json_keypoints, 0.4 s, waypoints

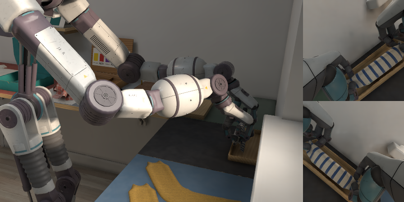R 810 0 59, 0 1 -100, 100 -5 0, 0, tips 25 47 132, 28 66 135, 9 56 79. L 848 178 61, 0 1 -100, -95 30 1, 0, tips 24 -46 132, 30 -65 135, 9 -56 78. Base. Camera 648 -1210 622, -14 93 -33, 99 16 3
{"right": {"points": [810.2, -1.4, 179.1, 800.0, 0.5, 59.2, 820.0, -0.6, 59.1], "thumb": [24.7, 46.9, 132.3], "index": [28.2, 65.9, 135.0], "middle": [9.0, 55.6, 78.9]}, "left": {"points": [848.6, 177.1, 181.0, 838.7, 181.5, 61.1, 857.8, 175.5, 61.0], "thumb": [24.1, -46.3, 132.4], "index": [29.7, -65.2, 135.2], "middle": [8.8, -55.8, 78.5]}, "base": [0.0, 0.0, 0.000]}

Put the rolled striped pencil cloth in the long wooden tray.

{"right": {"points": [831.5, -5.6, 159.0, 822.1, -3.7, 39.0, 842.1, -4.8, 39.1], "thumb": [25.6, 59.8, 125.8], "index": [30.5, 52.1, 126.5], "middle": [9.0, 55.6, 78.8]}, "left": {"points": [870.8, 173.8, 161.0, 861.7, 178.3, 41.0, 880.8, 172.3, 41.0], "thumb": [25.8, -59.6, 126.0], "index": [30.0, -51.7, 127.1], "middle": [8.8, -55.9, 78.4]}, "base": [0.0, -0.1, 0.000]}
